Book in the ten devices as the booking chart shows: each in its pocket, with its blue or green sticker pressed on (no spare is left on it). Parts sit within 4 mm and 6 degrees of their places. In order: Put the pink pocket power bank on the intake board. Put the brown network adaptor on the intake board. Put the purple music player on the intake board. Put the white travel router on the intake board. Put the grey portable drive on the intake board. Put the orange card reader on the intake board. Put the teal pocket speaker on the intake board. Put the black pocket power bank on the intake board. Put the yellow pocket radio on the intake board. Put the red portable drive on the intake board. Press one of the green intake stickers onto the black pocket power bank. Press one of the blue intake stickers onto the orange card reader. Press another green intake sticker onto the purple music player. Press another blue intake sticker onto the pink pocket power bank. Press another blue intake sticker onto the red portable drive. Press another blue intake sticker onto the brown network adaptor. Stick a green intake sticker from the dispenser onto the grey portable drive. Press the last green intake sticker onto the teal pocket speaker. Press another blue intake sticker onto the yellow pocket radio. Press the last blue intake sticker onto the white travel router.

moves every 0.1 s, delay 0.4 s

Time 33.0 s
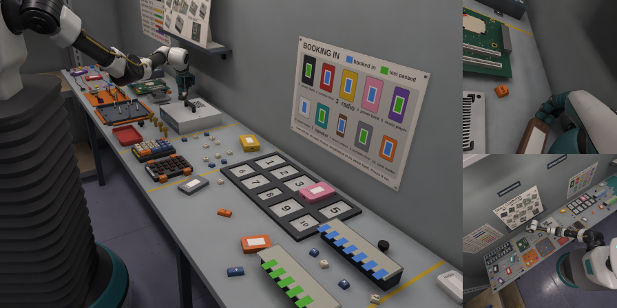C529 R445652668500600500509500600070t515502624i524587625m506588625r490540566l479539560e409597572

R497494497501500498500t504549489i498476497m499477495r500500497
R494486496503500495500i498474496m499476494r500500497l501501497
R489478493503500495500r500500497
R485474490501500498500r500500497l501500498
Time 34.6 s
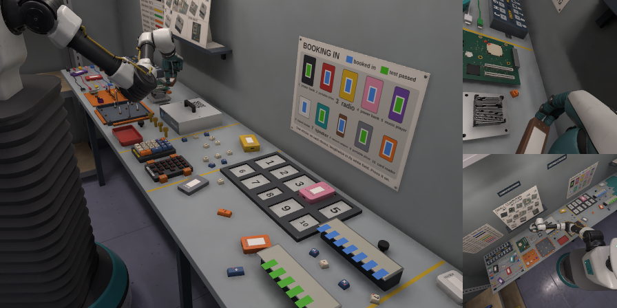C529 R435628646501600501510499599065t515506625i523586625m506586625r490541557l478541551e427599543

hold
hold
R499498499
B500500497
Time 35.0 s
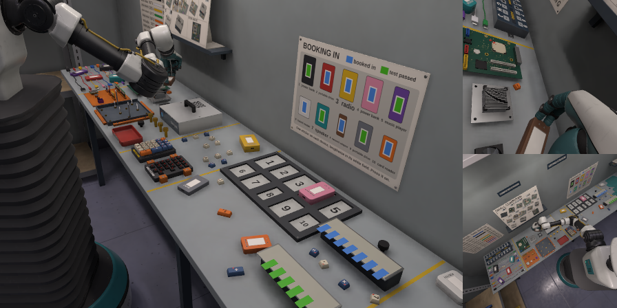C529 R435625638501600500510500600065t515506625i523586625m506586625r490543556l478542551e436591535

B498498487
B496497472
B493495458
B491494447
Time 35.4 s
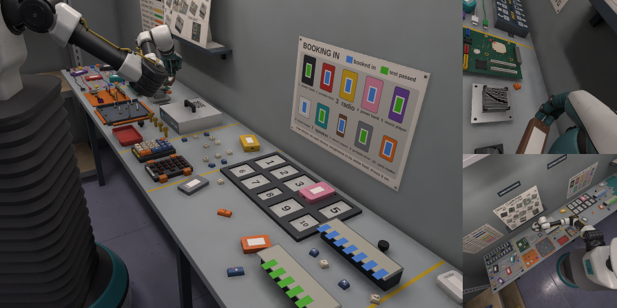C529 R435625638500600500510500600065t515506625i523586625m506586625r490543556l478542550e436591535

B490492438
B490492431
B489492427
B488492428
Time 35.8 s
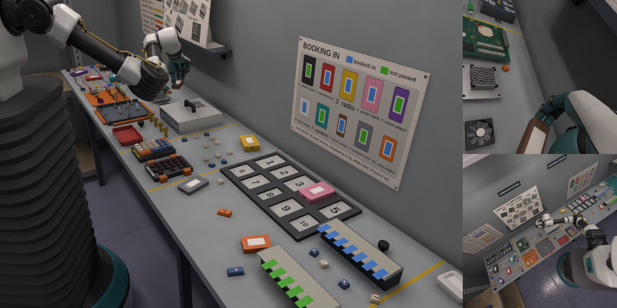C529 R448625625500600500519500598065t515506625i523586625m506586625r490543556l478542550e438591525

B489492430
B490493438
B492494446
B494495457
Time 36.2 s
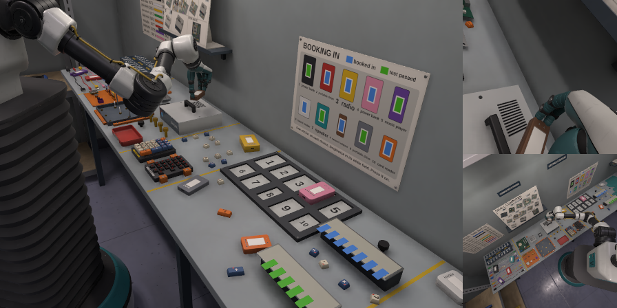C529 R472625592500600500540500592065t515506625i523586625m506586625r490543556l478542550e441591497

B496497470
B497498485
B499499492
B500497486
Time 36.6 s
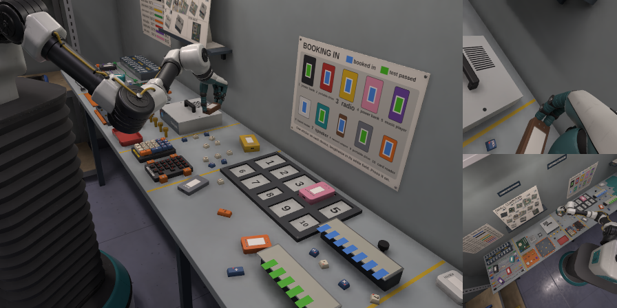C529 R486625560500600500556500583065t515506625i523586625m506586625r490543556l478542550e438591471

R500499501 B499495473
B498492458
B497490446
B496488437
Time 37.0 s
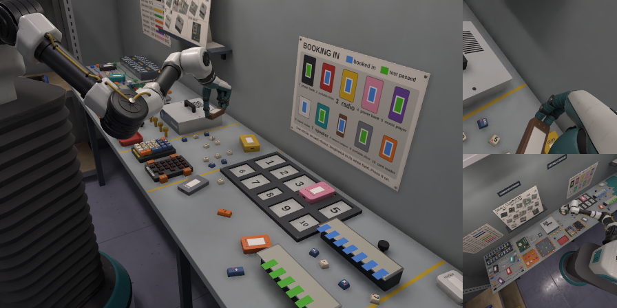C529 R488625551500600500560500580065t515506625i523586625m506586625r490543556l478542550e436591463

B496487431
B496487428
B496487427
B496487430
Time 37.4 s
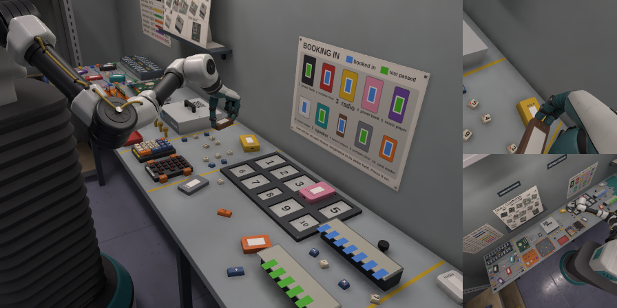C529 R496625527500600500570500571065t515506625i523586625m506586625r490543556l478542550e432591448

B497488437
B497490445
B498492456
B499495470
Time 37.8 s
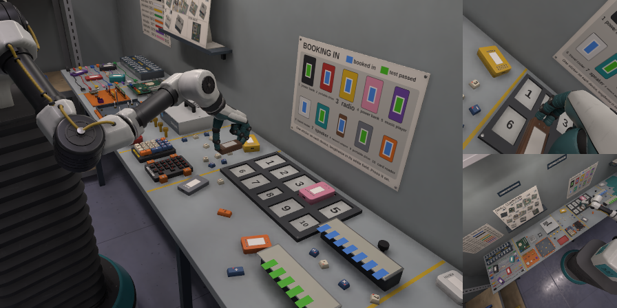C529 R501625486500600500584500554065t515506625i523586625m506586625r490543556l478542550e422591424

B499497483
hold
hold
hold
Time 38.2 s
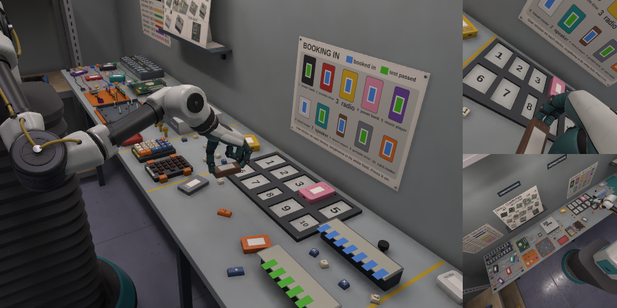C529 R499625457500600500591500541065t515506625i523586625m506586625r490543556l478542550e410591406

hold
hold
hold
R511502506500499500500t502547488i499474497
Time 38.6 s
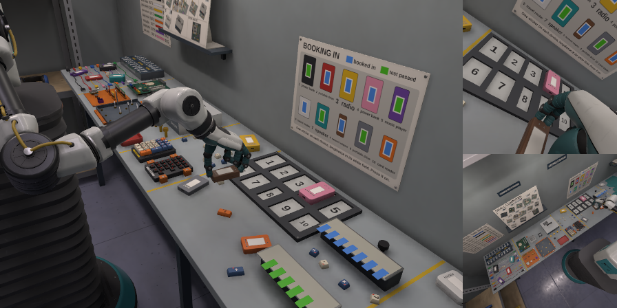C529 R499625454500600500592500539065t515506625i523586625m506586625r490543556l478542550e408591403

R523506513500497500500
R535510521500495500500
R541511524500494500500
R544512526500494500500
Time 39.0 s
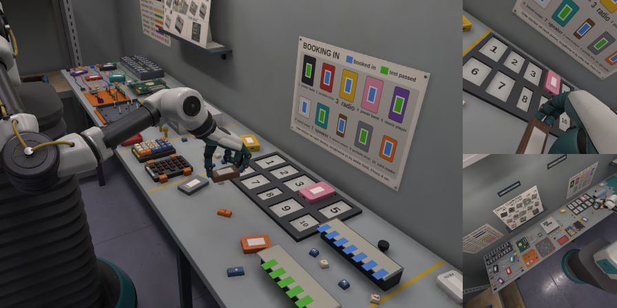C529 R499625454500600500592500539065t515506625i523586625m506586625r490543556l478542550e408591404

R543513526499494499500
R540515523499495499500
R534518520500495499500t506548489
R522521513
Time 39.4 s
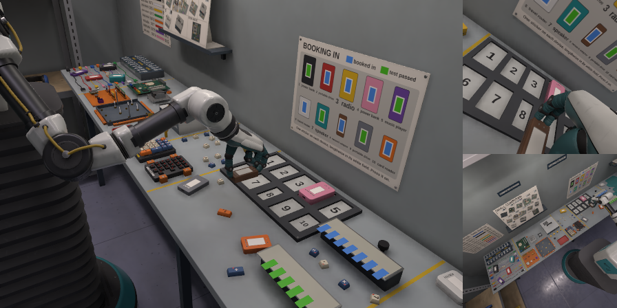C529 R513629461499600500589500545065t513505624i524585625m506586625r490543556l478542550e416600424

R511522506
R503514500499500498500
hold
R498499499
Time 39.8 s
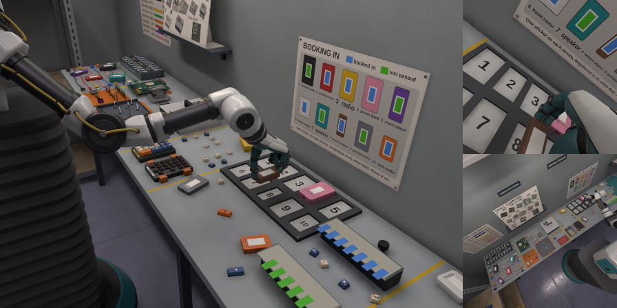C529 R529637471499600500585501552065t513505624i524585625m506586625r490543556l478542550e429595447

R498498500500500500500
hold
hold
R499499501497501494500
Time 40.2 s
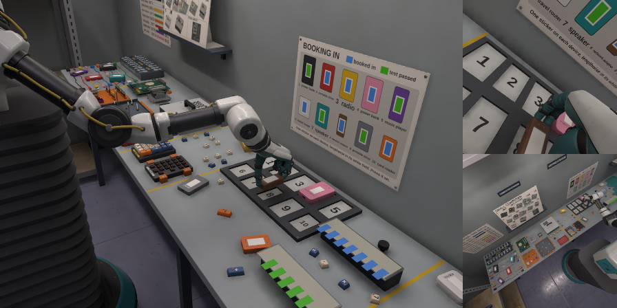C529 R530642471500600500585500552065t514505624i524585625m506586625r490543556l478542550e431593451

R499500502494502489500
R498505502493502488500
R499509502495502490500t506548488i497475496m499477495
R499511501497501494500
